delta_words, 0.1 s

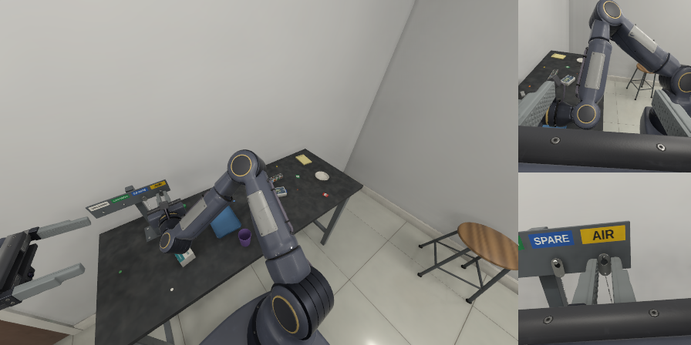R -373 503 448, -55 0 83, 83 1 55, 14. L -354 328 166, 83 15 54, 55 -5 -83, 110. Base. Camera 780, 0 65 76, 100 0 0

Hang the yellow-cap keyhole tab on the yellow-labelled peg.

R left 3 down 2 away 7 tipaway 0 close 14 L right 0 tipaway 0 B500500500
